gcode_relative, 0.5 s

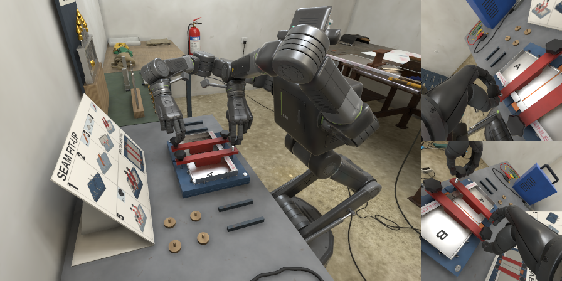R 565 -44 922, 0 0 -100, -20 98 0, 50, tips 15 14 124, 24 79 125, 6 79 125, -10 40 66, -22 39 59. L 380 40 921, -1 0 -100, -16 -99 0, 30, tips 15 -25 124, 23 -69 125, 6 -70 125, -10 -42 56, -22 -42 50. Base. Camera 677 658 1353, -28 -79 -55, -95 32 2

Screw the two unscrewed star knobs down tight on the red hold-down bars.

T1 G91 G1 X0.2 Y0.3 Z-17.7
T2 G91 G1 X-1.6 Y-2.1 Z-3.2 A0.1 B0.0 C0.7 S15.6
T2 M100 (thumb) -1.9 7.2 3.1
T2 M100 (index) 1.3 -4.0 1.0
T2 M100 (middle) 0.0 -3.0 0.9
T2 M100 (ring) -0.9 -0.8 0.1
